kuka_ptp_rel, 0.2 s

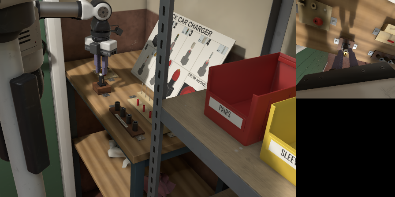R joints -66 99 92 105 81 87 -37, 717 112 936, -1 0 -100, -4 -100 0, 19. Torso joints 642. Base. Camera -182 -533 1447, 78 39 -49, 47 -88 5

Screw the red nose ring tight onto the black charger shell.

PTP_REL {A1 -0.08, A2 0.79, A3 -1.01, A4 -0.17, A5 -1.02, A6 0.79, A7 0.14}
GRIP(23.5)
